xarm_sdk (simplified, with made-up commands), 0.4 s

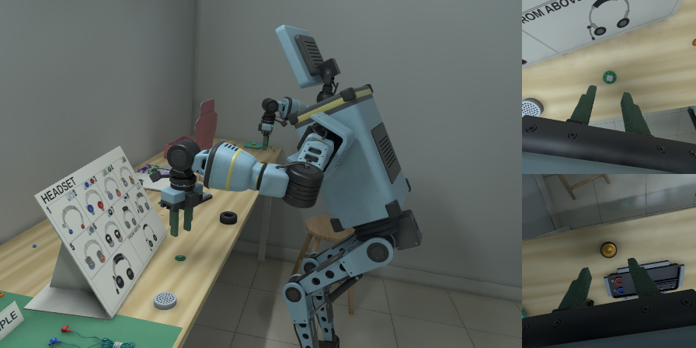R 511 -341 96, 1 1 -100, -32 95 1, 56. L 288 680 91, 0 0 -100, -15 -99 0, 38. Base. Camera -296 1514 586, 38 -87 -30, -90 -43 10
right.set_servo_cartesian([511.3, -341.2, 96.0, 179.7, 0.7, -161.5])
right.set_gripper_position(434)
left.set_servo_cartesian([288.3, 680.0, 91.5, 179.8, 0.0, -8.5])
left.set_gripper_position(297)
base.move(0.0, 0.0, 0.0)

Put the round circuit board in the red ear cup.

right.set_servo_cartesian([511.4, -341.2, 95.8, 179.7, 0.7, -161.5])
left.set_servo_cartesian([287.5, 679.3, 80.5, 180.2, 0.5, -8.6])
left.set_gripper_position(266)
